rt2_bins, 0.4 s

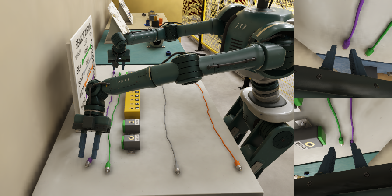R 599 -312 68, 8 -56 -82, 99 11 2, 35. L 660 365 31, 12 65 -75, -98 19 0, 30. Base. Camera 503 1040 568, -4 -89 -45, -100 4 0

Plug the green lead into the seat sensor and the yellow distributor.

0 128 128 128 128 128 128 173 101 121 151 115 131 122 162 128 128 128
